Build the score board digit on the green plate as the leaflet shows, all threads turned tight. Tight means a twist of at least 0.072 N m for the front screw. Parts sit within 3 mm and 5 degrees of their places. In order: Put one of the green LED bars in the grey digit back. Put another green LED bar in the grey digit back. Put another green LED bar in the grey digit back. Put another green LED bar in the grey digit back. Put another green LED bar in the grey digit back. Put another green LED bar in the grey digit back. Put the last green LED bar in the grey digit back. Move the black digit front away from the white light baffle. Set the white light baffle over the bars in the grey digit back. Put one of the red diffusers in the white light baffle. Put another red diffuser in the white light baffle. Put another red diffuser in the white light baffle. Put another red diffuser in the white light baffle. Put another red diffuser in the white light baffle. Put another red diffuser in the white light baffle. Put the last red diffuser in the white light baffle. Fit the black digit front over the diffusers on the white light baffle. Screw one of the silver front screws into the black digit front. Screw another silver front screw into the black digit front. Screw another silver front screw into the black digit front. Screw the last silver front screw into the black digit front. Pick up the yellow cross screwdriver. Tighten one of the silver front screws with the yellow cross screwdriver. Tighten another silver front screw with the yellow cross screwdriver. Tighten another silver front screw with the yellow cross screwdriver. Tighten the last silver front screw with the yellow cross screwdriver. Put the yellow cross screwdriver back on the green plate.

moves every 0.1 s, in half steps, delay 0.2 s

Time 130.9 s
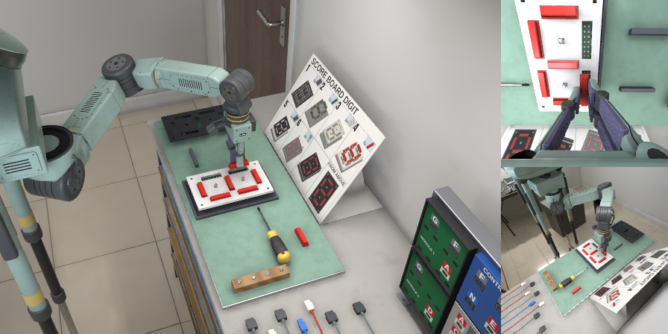C542 R493758542500600500468500595012e413712581

R500506500
R500502500
hold
hold
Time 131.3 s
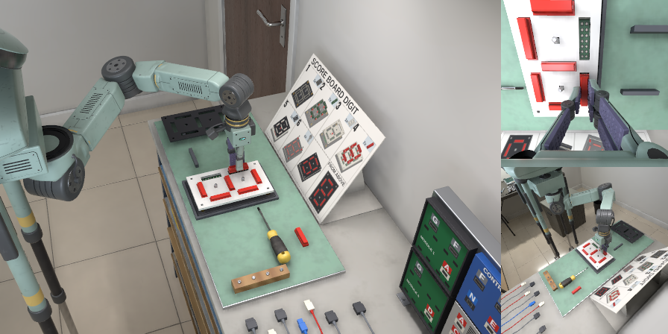C542 R493760542500600500468500595012e413713581

R500500500501500493500
R500500500504500487500
R500502500503500489500
R500504500
R497506500
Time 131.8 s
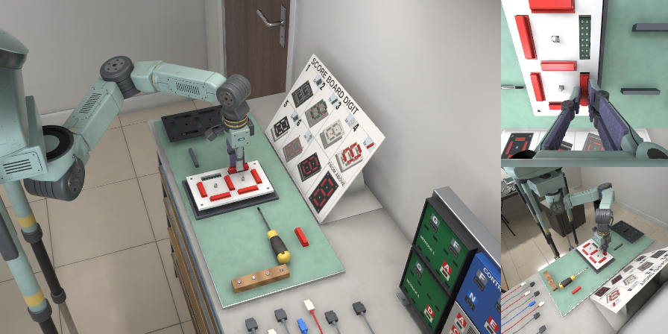C542 R493760542506600502468500595012e410713582

R494506497
R497510497499500507500
R503516500496500513500
R503514500496500513500
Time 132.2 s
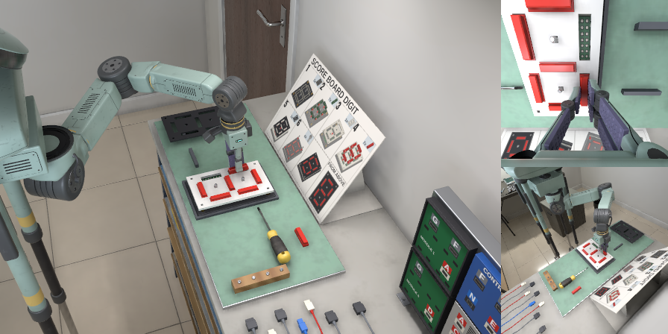C542 R492761542507600502468500595012e410714582

hold
hold
R500504500500500500510
hold
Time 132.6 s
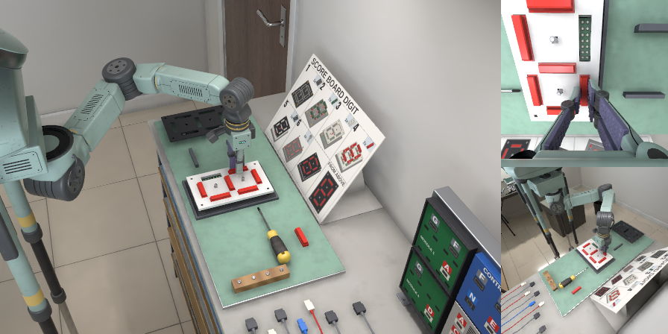C542 R493762542500600500468500595012e412715581

hold
hold
R500500500
R500486500
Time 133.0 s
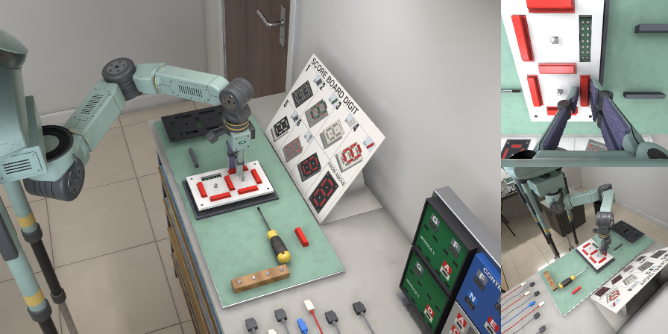C542 R493763542500600500468500595021e412715581

R501466499
R510446487500490500500
R520440472500478500503
R539460445500458500500
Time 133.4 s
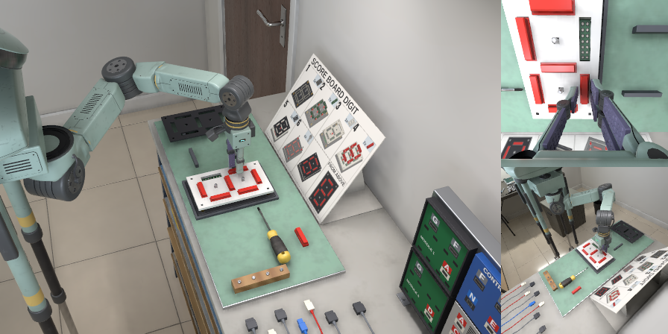C542 R493758542500600500467500595022e414711580

R553484423500442500500
R563496410500430500500
R566500407500428500500
R566500405501426499500
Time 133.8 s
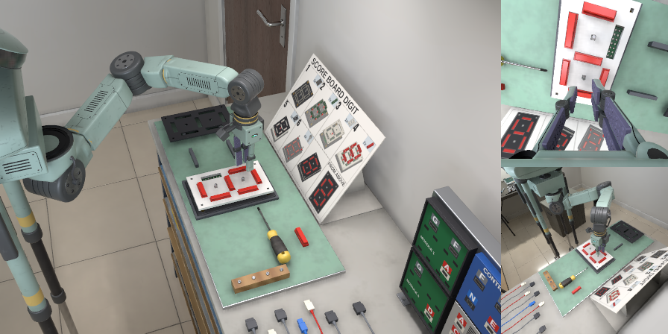C542 R502751529500600500438500579025e427705572

R565500406500428497500
R565500406499428499500
R568500406499426499500
R566500407500426497500
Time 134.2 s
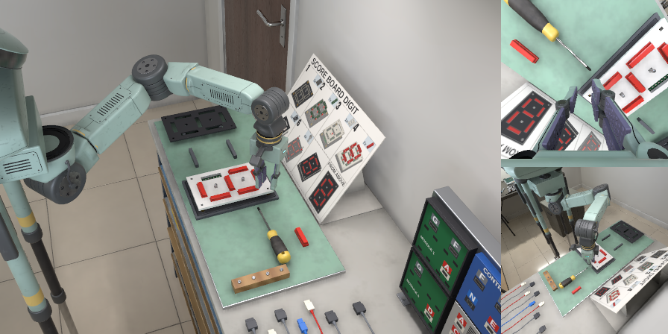C542 R516751509500600500407500536025e444701557

R565502406500426497500
R553516423501438499500
R542532443500454500500
R526540469499474499500
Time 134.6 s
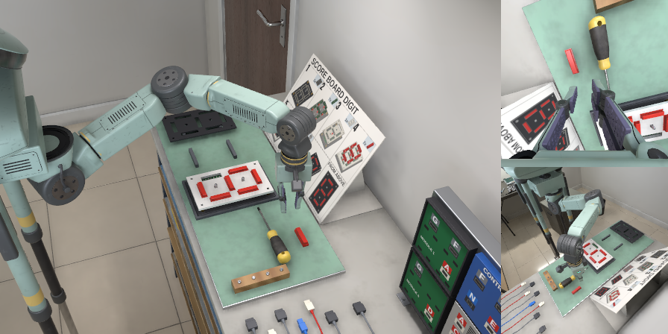C542 R529751490500600500401500484025e457700539

R510538487
R500526500500498497500
R501514501
R501506501
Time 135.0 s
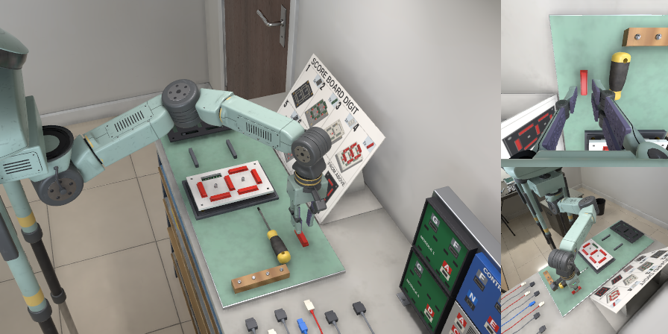C542 R534759484500600500405500469025e460703535

R500504500
hold
hold
hold
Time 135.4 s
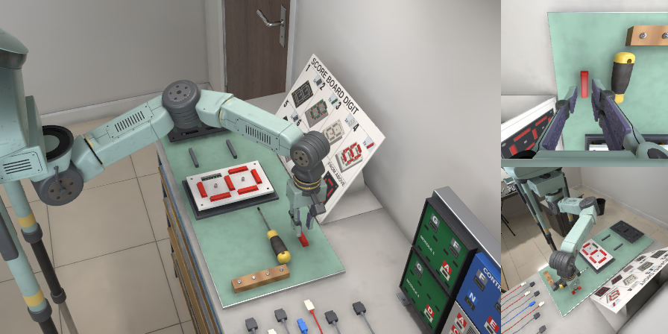C542 R534760484500600500405500468025e460704536

R500514503
R499530504
R500540503
R501536501
R500520500
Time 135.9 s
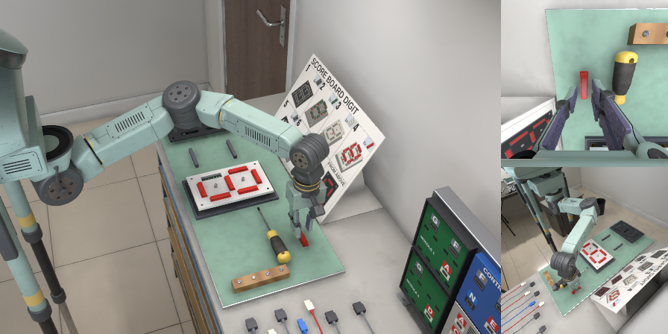C542 R534764484500600500405500468025e460706537

hold
hold
R500500500500500500484
hold
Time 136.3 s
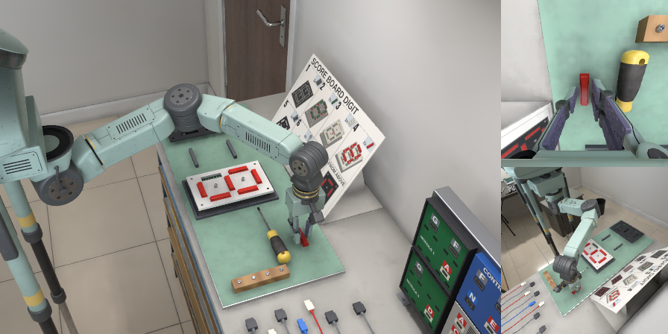C542 R534768484500600500405500468025e460707537

hold
hold
hold
hold
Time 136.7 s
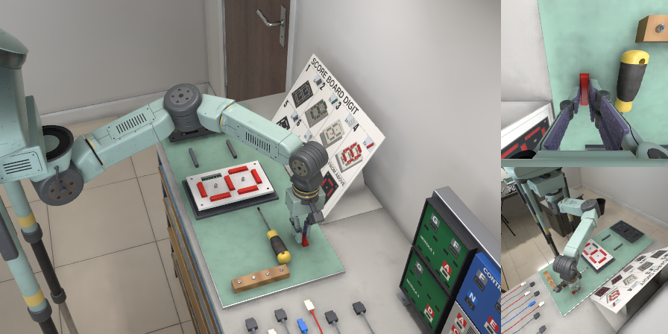C542 R534768484500600500405500468012e460707537

R500500500500500500496
hold
hold
hold
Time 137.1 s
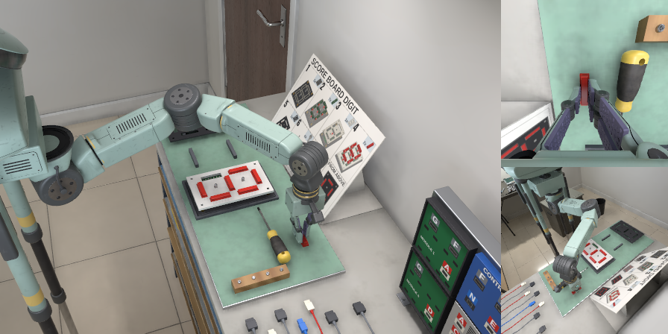C542 R534768484500600500405500468012e460707537

hold
R500480500
R500458500500498500500
R493430504500494500500
R483418514500488500500
R460436536500470500500
